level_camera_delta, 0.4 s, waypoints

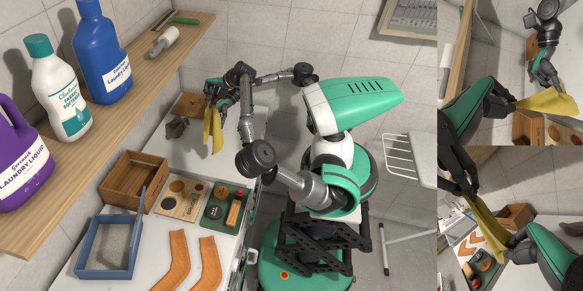R 3 842 984, 5 47 -88, -100 0 -5, 0, tips 16 39 125, 24 48 125, 8 49 127, -9 40 58, -21 40 53. L -31 696 950, -44 87 -21, 44 1 -90, 0, tips 14 -40 125, 23 -49 125, 5 -49 126, -10 -43 56, -22 -42 51. Base. Camera 1043, 0 70 71, 100 0 0

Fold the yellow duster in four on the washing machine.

R502499503502501500500t501519493i498494497m497491495r499502498l500501499 L501502499501499499500t503483494i498507497m500509495r500500500l501500500 B500500500
